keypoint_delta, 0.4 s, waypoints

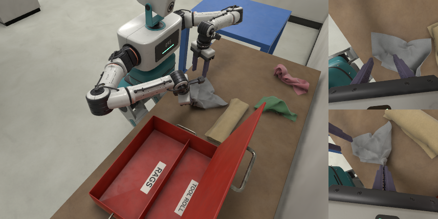R 127 809 752, 27 87 41, 6 41 -91, 3. L 197 806 956, 0 100 -1, 60 -1 -80, 67. Base. Camera 904, 0 76 65, 100 -1 0

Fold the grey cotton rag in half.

R495506503485506495495499504 L517498482490499494509499505 B500500500
